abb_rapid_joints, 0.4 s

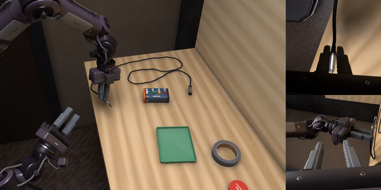R joints 20 14 -68 101 -2 17 -76, 353 249 150, 19 92 34, 26 28 -92, 36. L joints 134 6 126 110 52 34 127, 368 436 80, -2 -24 -97, 57 79 -21, 12. Torso joints 661. Camera 781 -272 849, -24 69 -68, 93 36 4
T_ROB_R: MoveAbsJ [20.3,14.0,-68.3,101.2,-2.3,16.7,-75.8], vmax, fine, tool0;
T_ROB_R: g_MoveTo 35.9;
T_ROB_L: MoveAbsJ [133.5,6.4,126.1,110.1,52.5,34.4,126.8], vmax, fine, tool0;
T_ROB_L: g_MoveTo 11.7;
Set_torso [660.5];

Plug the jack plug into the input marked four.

T_ROB_L: MoveAbsJ [140.7,15.5,129.5,110.2,57.5,42.6,138.1], vmax, fine, tool0;
T_ROB_L: g_MoveTo 0.3;
